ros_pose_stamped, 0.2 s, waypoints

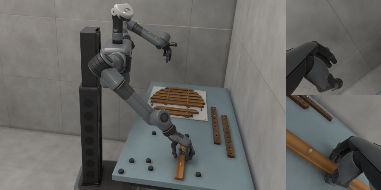R 400 -578 24, 3 -1 -100, 98 -20 3, 38, tips 17 19 123, 26 74 125, 6 74 125, -13 40 67. L 408 563 168, 0 0 -100, -26 -97 0, 40, tips 17 -18 124, 26 -75 124, 6 -75 125, -13 -40 66. Base. Camera 188 -1777 814, 1 93 -38, 100 0 4
right_pose: {position: {x: 0.3996, y: -0.5781, z: 0.0239}, orientation: {x: 0.774, y: 0.633, z: 0.010, w: 0.013}}
right_gripper: {position: 0.0384}
right_thumb: {thumb_x: 0.0165, thumb_y: 0.0188, thumb_z: 0.1233}
right_index: {index_x: 0.0260, index_y: 0.0737, index_z: 0.1247}
right_middle: {middle_x: 0.0056, middle_y: 0.0737, middle_z: 0.1247}
right_ring: {ring_x: -0.0131, ring_y: 0.0404, ring_z: 0.0665}
left_pose: {position: {x: 0.4084, y: 0.5627, z: 0.1683}, orientation: {x: -0.991, y: 0.130, z: 0.000, w: 0.002}}
left_gripper: {position: 0.0404}
left_thumb: {thumb_x: 0.0165, thumb_y: -0.0182, thumb_z: 0.1237}
left_index: {index_x: 0.0261, index_y: -0.0751, index_z: 0.1243}
left_middle: {middle_x: 0.0056, middle_y: -0.0750, middle_z: 0.1246}
left_ring: {ring_x: -0.0131, ring_y: -0.0401, ring_z: 0.0664}
base: {forward: 0.0000, left: 0.0000, turn_left: 0.000}

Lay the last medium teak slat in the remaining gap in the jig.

right_pose: {position: {x: 0.4000, y: -0.5782, z: 0.0183}, orientation: {x: 0.773, y: 0.634, z: 0.011, w: 0.013}}
right_gripper: {position: 0.0300}
right_thumb: {thumb_x: 0.0165, thumb_y: 0.0230, thumb_z: 0.1233}
right_index: {index_x: 0.0260, index_y: 0.0688, index_z: 0.1247}
right_middle: {middle_x: 0.0056, middle_y: 0.0686, middle_z: 0.1247}
right_ring: {ring_x: -0.0133, ring_y: 0.0404, ring_z: 0.0660}
left_pose: {position: {x: 0.4083, y: 0.5631, z: 0.1682}, orientation: {x: -0.991, y: 0.130, z: 0.000, w: 0.002}}
left_gripper: {position: 0.0397}
left_thumb: {thumb_x: 0.0165, thumb_y: -0.0184, thumb_z: 0.1236}
left_index: {index_x: 0.0260, index_y: -0.0752, index_z: 0.1243}
left_middle: {middle_x: 0.0056, middle_y: -0.0756, middle_z: 0.1246}
left_ring: {ring_x: -0.0131, ring_y: -0.0401, ring_z: 0.0665}
base: {forward: -0.0001, left: 0.0000, turn_left: 0.000}
